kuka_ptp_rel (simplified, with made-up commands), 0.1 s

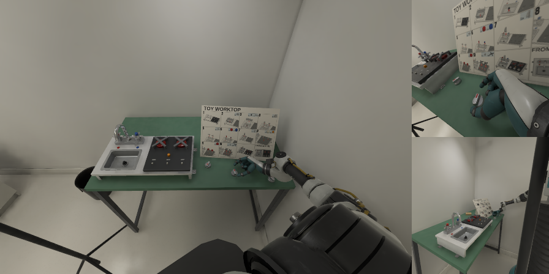R joints -6 49 65 129 -43 -26, 403 -437 836, 31 78 -54, 93 -37 0, 34, tips 15 13 125, 15 81 125, 6 44 74, -10 40 65, -22 40 59. Torso joints 445. Base. Head -30 44. Camera 61 -47 1551, 62 -36 -70, -50 -87 0

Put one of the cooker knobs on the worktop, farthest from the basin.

PTP_REL {A1 0.03, A2 0.40, A3 -0.32, A4 0.44, A5 -0.34, A6 -0.14}
GRIP(34.6)
